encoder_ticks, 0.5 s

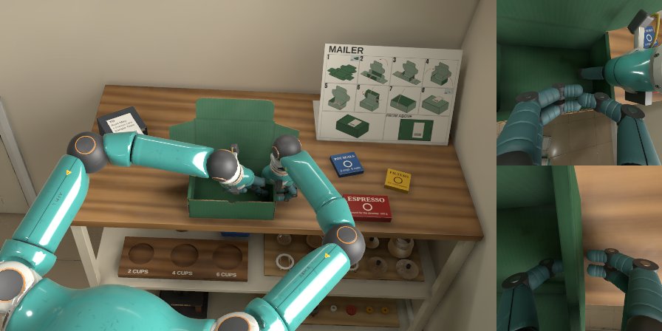R joints 113 62 -70 78 -88 83 -61, 651 -201 16, 12 11 -99, 22 -97 -8, 20, tips 0 -19 129, 12 17 130, -12 18 130. L joints 141 29 -87 84 -101 72 10, 590 -137 108, 51 -16 -85, 11 -96 25, 0, tips 0 6 128, 12 -4 130, -12 -4 130. Torso joints 299. Base. Camera -344 -314 1234, 66 12 -74, 23 -97 4
3331,2754,1256,2933,1045,2996,1353,20,0,-19,129,12,17,130,-12,18,130,3652,2375,1053,2999,902,2865,2160,0,0,6,128,12,-4,130,-12,-4,130,299,0,0,2048

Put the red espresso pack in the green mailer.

3332,2757,1256,2940,1046,2997,1357,20,0,-19,130,12,18,130,-12,18,130,3652,2375,1052,2999,902,2865,2160,0,0,5,128,12,-2,130,-12,-3,129,299,0,0,2048
